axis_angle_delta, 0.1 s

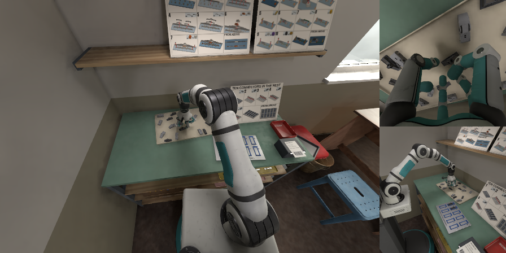R 648 231 65, 0 0 -100, 91 40 -1, 33, tips 0 -25 146, 25 -8 108, 14 20 147, -14 20 147, -25 -9 108. Base. Camera 20 189 794, 64 1 -77, 1 -100 0

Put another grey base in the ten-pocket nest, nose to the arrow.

position: 0.6 1.6 -0.5; rotation: 0.34 -0.84 0.43 0.4; index: 0.0 0.0 0.0; middle: 0.0 0.0 0.0; ring: 0.0 0.0 -0.1; little: 0.0 0.0 0.1
base: 0.0 0.0 0.0
